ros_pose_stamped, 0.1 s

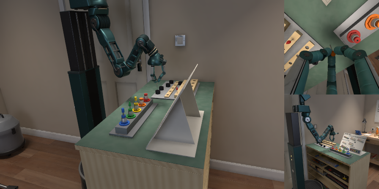R 487 -68 1014, 0 0 -100, -93 -37 0, 7, tips 0 -9 152, 13 7 152, -10 6 151. Base. Camera 905 -1141 1332, -41 85 -33, 91 42 -7
pose: {position: {x: 0.4871, y: -0.0680, z: 1.0145}, orientation: {x: 0.828, y: -0.560, z: 0.002, w: 0.001}}
gripper: {position: 0.0067}
thumb: {thumb_x: 0.0000, thumb_y: -0.0091, thumb_z: 0.1516}
index: {index_x: 0.0127, index_y: 0.0074, index_z: 0.1516}
middle: {middle_x: -0.0097, middle_y: 0.0056, middle_z: 0.1513}
base: {forward: 0.0000, left: 0.0000, turn_left: 0.000}

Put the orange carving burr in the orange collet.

pose: {position: {x: 0.4719, y: -0.1205, z: 1.0204}, orientation: {x: 0.816, y: -0.578, z: 0.002, w: 0.001}}
gripper: {position: 0.0000}
thumb: {thumb_x: 0.0000, thumb_y: 0.0015, thumb_z: 0.1461}
index: {index_x: -0.0023, index_y: -0.0016, index_z: 0.1426}
middle: {middle_x: 0.0047, middle_y: -0.0030, middle_z: 0.1419}
base: {forward: -0.0001, left: 0.0000, turn_left: 0.000}
